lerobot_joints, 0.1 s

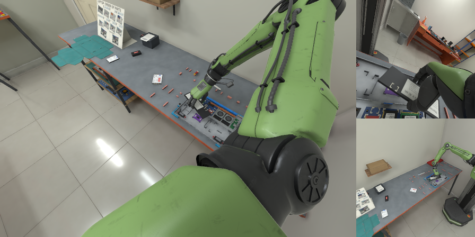R joints -55 124 96 40 47, 409 -350 89, 6 -1 -100, 3 100 -1, 50, tips 14 13 124, 24 78 125, 5 78 125, -10 43 56. Torso joints 690. Base. Camera 107 -37 630, 44 -27 -86, -53 -85 0
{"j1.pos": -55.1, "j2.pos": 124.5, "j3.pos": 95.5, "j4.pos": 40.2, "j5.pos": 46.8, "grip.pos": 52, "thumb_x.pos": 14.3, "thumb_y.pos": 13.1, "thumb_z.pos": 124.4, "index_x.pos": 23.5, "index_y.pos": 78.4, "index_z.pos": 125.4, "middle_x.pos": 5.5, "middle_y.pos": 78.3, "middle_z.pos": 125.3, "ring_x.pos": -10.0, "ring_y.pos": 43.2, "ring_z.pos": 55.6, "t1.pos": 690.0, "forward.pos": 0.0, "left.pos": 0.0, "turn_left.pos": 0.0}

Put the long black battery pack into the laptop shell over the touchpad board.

{"j1.pos": -57.5, "j2.pos": 127.3, "j3.pos": 94.8, "j4.pos": 44.2, "j5.pos": 39.4, "grip.pos": 37, "thumb_x.pos": 14.4, "thumb_y.pos": 27.1, "thumb_z.pos": 123.3, "index_x.pos": 23.6, "index_y.pos": 72.1, "index_z.pos": 125.2, "middle_x.pos": 6.2, "middle_y.pos": 70.8, "middle_z.pos": 124.3, "ring_x.pos": -10.0, "ring_y.pos": 42.8, "ring_z.pos": 56.0, "t1.pos": 690.0, "forward.pos": 0.0, "left.pos": 0.0, "turn_left.pos": 0.0}
